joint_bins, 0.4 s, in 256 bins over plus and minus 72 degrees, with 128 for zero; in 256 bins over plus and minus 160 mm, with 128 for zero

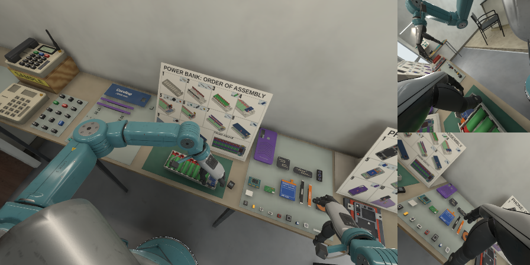R joints 8 59 36 130 67 -100 19, 400 -430 1007, 0 0 -100, 100 0 0, 96, tips 15 -12 123, 21 106 124, 4 106 125. L joints 89 11 -82 87 96 -62 -30, 444 -93 917, 0 0 -100, 19 98 0, 19, tips 43 -36 123, 15 -95 125, 5 -46 94. Torso joints 252. Base. Camera 202 -95 1620, 50 13 -86, 33 -94 5

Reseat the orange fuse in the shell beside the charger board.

128 128 128 128 128 128 128 255 128 128 128 128 128 128 128 128 128 128 128 128 128 128 128 128 73 123 93 100 135 111 114 129 68 117 128 128 128 128
